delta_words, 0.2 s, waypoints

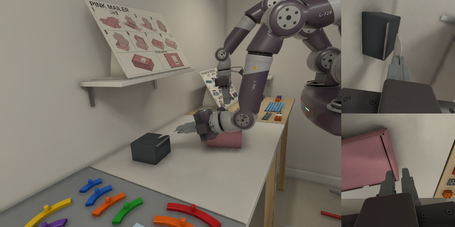R 257 233 992, 8 100 -3, 38 0 93, 16. L 17 252 692, -85 26 46, -23 -97 12, 0. Base. Camera 1181, -2 27 96, 100 8 0

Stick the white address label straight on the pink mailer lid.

R right 0 L right 16 up 4 away 14 tipnear 1 tipright 1 close 1
